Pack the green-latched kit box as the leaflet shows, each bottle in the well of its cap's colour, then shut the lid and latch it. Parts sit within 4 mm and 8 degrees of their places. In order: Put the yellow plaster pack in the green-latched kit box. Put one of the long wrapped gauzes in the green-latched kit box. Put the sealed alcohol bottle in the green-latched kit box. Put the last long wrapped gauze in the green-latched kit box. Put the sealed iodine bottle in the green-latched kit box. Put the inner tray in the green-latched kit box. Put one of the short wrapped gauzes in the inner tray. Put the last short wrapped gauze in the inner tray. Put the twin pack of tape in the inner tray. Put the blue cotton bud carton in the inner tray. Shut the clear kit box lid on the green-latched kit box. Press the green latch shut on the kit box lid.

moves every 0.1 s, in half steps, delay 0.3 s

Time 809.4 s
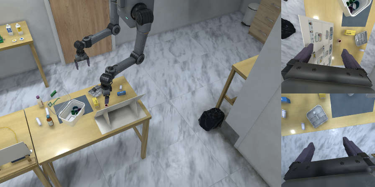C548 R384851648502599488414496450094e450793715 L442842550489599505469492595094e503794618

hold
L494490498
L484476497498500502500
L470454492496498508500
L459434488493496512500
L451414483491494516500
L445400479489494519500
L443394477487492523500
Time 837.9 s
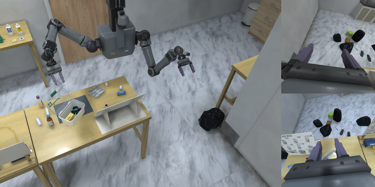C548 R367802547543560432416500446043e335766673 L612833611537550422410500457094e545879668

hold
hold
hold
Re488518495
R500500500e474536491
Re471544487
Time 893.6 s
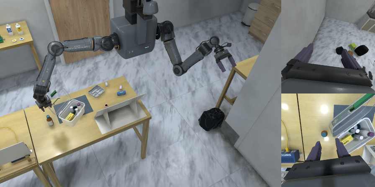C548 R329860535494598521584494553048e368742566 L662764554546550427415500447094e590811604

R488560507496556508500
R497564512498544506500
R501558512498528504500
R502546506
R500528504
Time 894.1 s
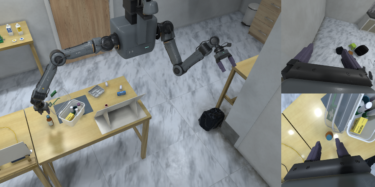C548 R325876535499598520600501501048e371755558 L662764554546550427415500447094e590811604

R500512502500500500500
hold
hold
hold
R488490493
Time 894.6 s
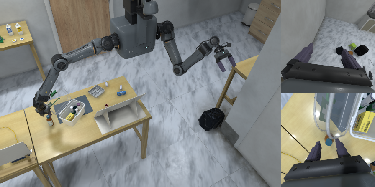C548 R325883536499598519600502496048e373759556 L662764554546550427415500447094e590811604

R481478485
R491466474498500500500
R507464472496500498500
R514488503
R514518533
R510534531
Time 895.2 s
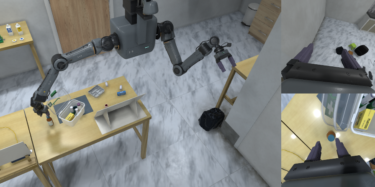C548 R323877532499598518600501496048e372757556 L662764554546550427415500447094e590811604

R503536512
R502522500
R500506500498500500500
hold
hold
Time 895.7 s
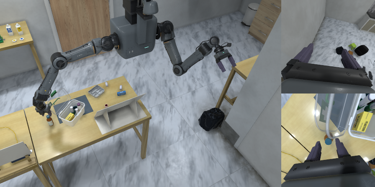C548 R326883536500598518600501496048e372758556 L662764554546550427415500447094e590811604

R488490491
R477476483
R477456479
R489446483
R508484506
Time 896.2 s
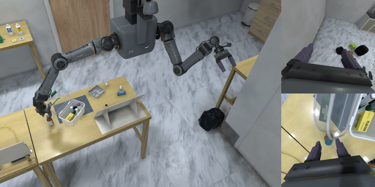C548 R324881535500599517600501496048e372758556 L662764554546550427415500447094e590811604

R525532525
R523548523502500498500
R510540508
R500522500
hold
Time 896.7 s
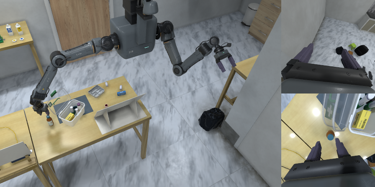C548 R325879536500599517600500496048e372756557 L662764554546550427415500447094e590811604

hold
hold
hold
hold
R500500500504508500500
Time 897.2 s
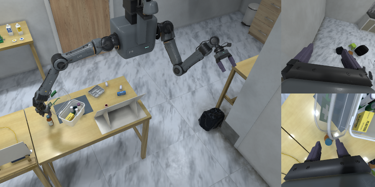C548 R325883536501598517600500496048e372759556 L662764554546550427415500447094e590811604

R500500502510516499500
R502498500516524497500
R502498500520530497500
R504498500518526499500
R504500502514518499500
hold
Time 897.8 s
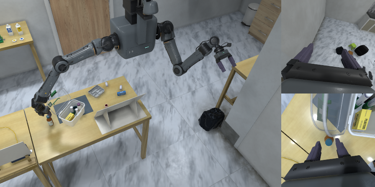C548 R325882536505596526598500482048e376767552 L662764554546550427415500447094e590811604

R500500500502502500500
hold
hold
hold
hold
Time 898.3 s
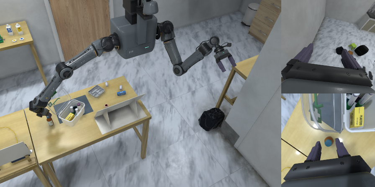C548 R326882537509594533596501471048e379772550 L662764554546550427415500447094e590811604

R498500502
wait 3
R500502500
R500506500498502498500
R502510500
R500510502
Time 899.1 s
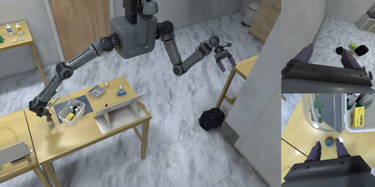C548 R326882537509594533596501471048e379772550 L662764554546550427415500447094e590811604

R500510500
R500510502
R502510502
R500510502
R500510500
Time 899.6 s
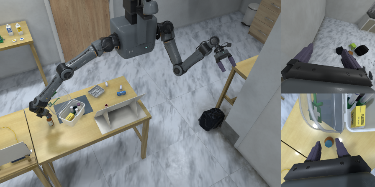C548 R326885537510594532595500470048e380775551 L662764554546550427415500447094e590811604

R502510500
R500510502
R500510502
R500508502
hold
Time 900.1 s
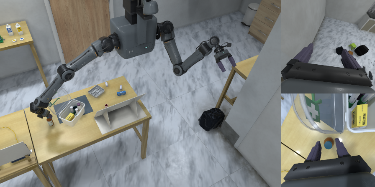C548 R326888538510594532595500470048e380778552 L662764554546550427415500447094e590811604

hold
R500498500500500500472
R500500500
hold
hold
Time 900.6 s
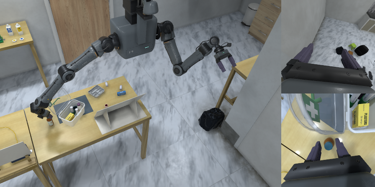C548 R326889538510594532595500470048e381779552 L662764554546550427415500447094e590811604

hold
hold
hold
hold
hold
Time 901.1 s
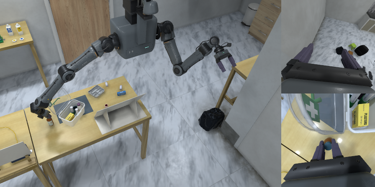C548 R326889538510594532595500470024e381780552 L662764554546550427415500447094e590811604

hold
R502482496
R504464490
R513442481498496502500
R529426477498492502500
R549414484498484500500
R564412493496476500500
